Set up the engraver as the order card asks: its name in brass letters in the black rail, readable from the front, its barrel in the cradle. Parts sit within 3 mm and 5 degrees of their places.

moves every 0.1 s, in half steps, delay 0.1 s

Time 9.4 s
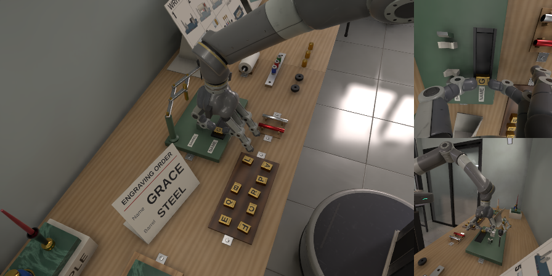C552 R500680395501600500592499460020t500477658i530606671m500520660r470606670e566552351

hold
Ri500499500m500497499r500499500
Rt500501500i500499500m500499500r500499500
Rt500499500i500501500m500501500r500501500
Rt500497500i500501500m500502500r500501500
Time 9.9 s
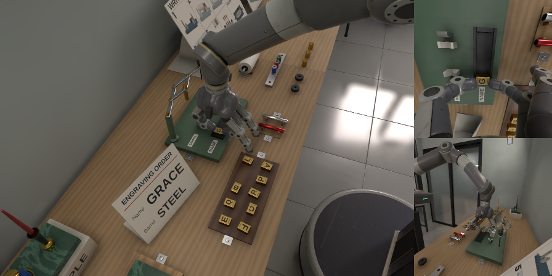C552 R500680394500600500592500460020t500477658i530606671m500520660r470606671e566552351

Rm500503500
hold
R500500500t500497501
Rt500496501
R500498500
R498486499t500496501
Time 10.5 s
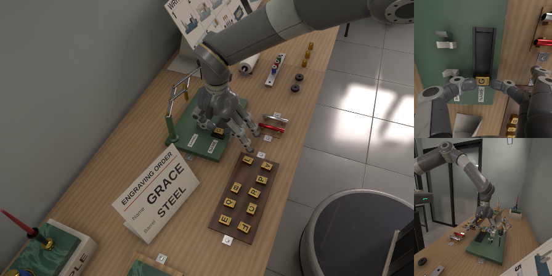C552 R501680394500600500592500460025t500475657i530606671m500523660r470606671e566552351

R501470496t500496501
R512460476t500499500i500505497r500505497
R524460449500502500500t500501500i500511492r500511492
R534474421500506500500i500514490r500514490
R542492402501510498500i500512491r500512491e540464445
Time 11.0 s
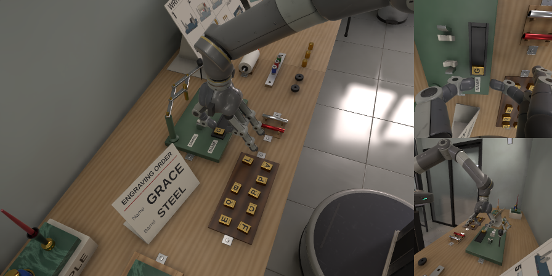C552 R504672386500600500591500459028t500473658i530613666m500523660r470613666e573543344

R545500395501510498500t500501500i500508493r500508493e541470441
R547500393500510500500i500505496r500505496
R548500395498510499500
R546502398498508499500
R540510411500506500500e536500434
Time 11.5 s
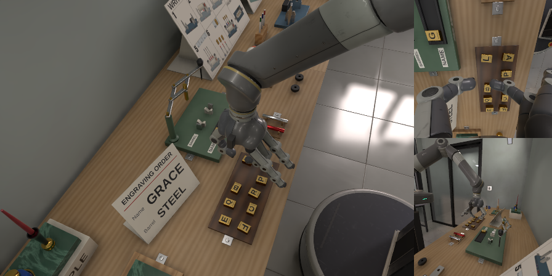C552 R517671357500600500587500450027t500474658i530625657m500523660r470625657e586536327

R533520429501504498500e527518426
R520526454e511528442
R507526479e499528463
R503516497e496516483
Re498504496
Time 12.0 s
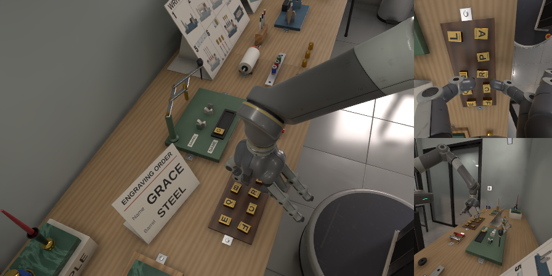C552 R522677344500600501585500448027t500474658i530624657m500523660r470624657e589541314

hold
R500500500
R500502500
R500516500e495516488
R500528500e489532478
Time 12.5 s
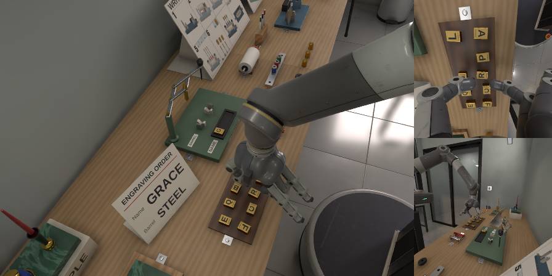C552 R523678344500600500585500448027t500474658i530624657m500523660r470624657e588542313

R500532500e489532478
R499528502e490526484
R500516503e494514492
Re500504497
hold
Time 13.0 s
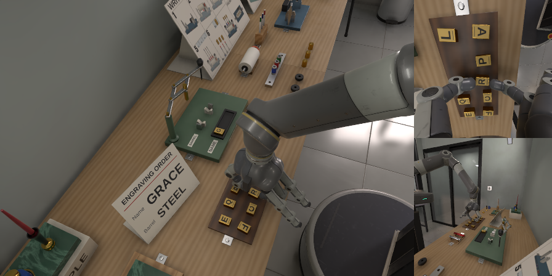C552 R522684344500600500585500448026t500474658i530624657m500523660r470624657e586548309

hold
Rt500504500m500495500
Rt500505500
Rm500495500
Rt500499500m500499500
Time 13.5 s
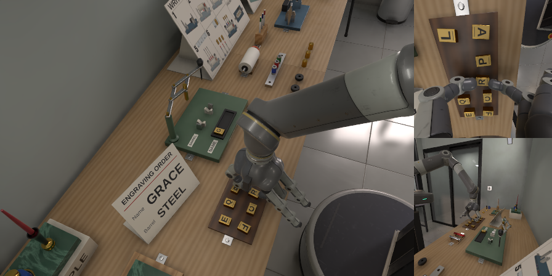C552 R522684344500600500585500448021t500476658i530624657m500521661r470624657e586548309

Rt500501499i500499501m500496498r500499501
Rt500501498i500495504m500495497r500495504
R500498500t500503499i500493506r500493506
R500484500i500493506r500493506e509498489
R499464502t500503499i500493506m500496499r500492506e518496481
R494444516i500495504r500495504e517482498
R485434540500498500500i500498502e508472522
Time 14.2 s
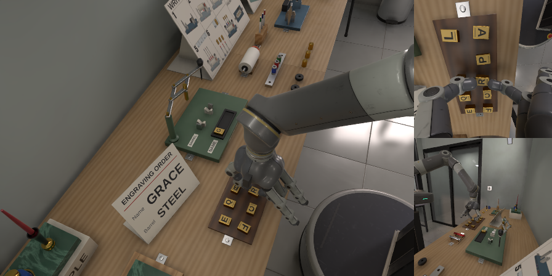C552 R522679344500600500585500448020t500476658i530615665m500519660r470615666e589546308

R472454578498494499500r500498501e479484545
R465484606498490499500r500499500
R459500619498490499500
R458500621500490500500i500501499r500497502
R459498619500490500500r500494504
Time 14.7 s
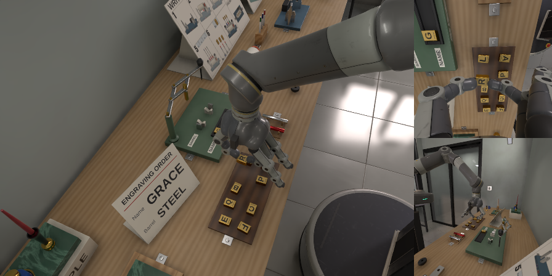C552 R513671369501600499589499454020t500476658i530612667m500519660r470612667e578547324

R460500617500492500500
R463504607500494500500
R470510590502496501500
R479516557
R489522530500500503500
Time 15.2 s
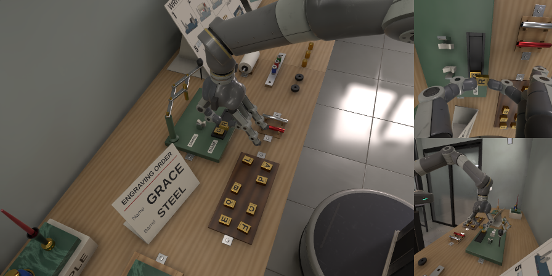C552 R504673398502600500592498460020t500476658i530610669m500519660r470607671e566555342

R497514510
hold
R501498498
hold
R498502499
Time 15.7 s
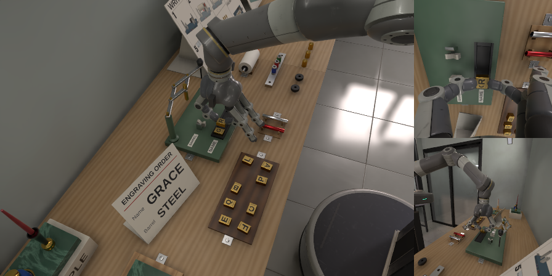C552 R503675400501600500592499460020t500476658i530609669m500519660r470606671e565556343

R500510497
R503518497
R501518498
R500514500
R498510499
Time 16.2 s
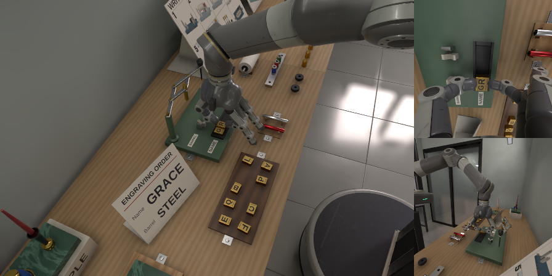C552 R503679399501600500592499460020t500476658i530609669m500519660r470606671e564558343

R500508497
R500504497
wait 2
Rt500501499i500502498m500498499
Rt500499500i500501500m500499500
Rt500498500m500502500
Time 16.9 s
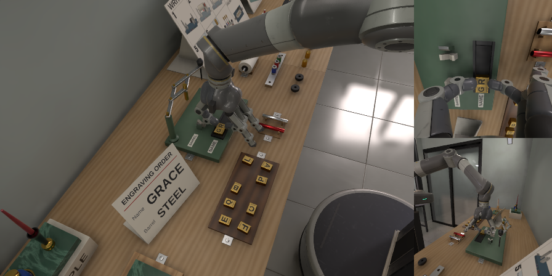C552 R503680399501600500592499460020t500476658i530608670m500519660r470606671e564558343

Rt500497500i500502499m500503500
Rt500497500m500504500
hold
Rt500497500
hold
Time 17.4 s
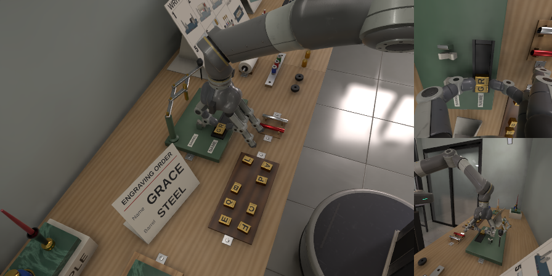C552 R503680399501600500592499460027t500473658i530610669m500523660r470606671e564558343

R500492500
R501476498t500498501
R510464490500482500500t500501500i500505496m500501500r500507496
R523460475500454500500t500502500i500510492r500512491
R530468467500432497500i500510492r500513491
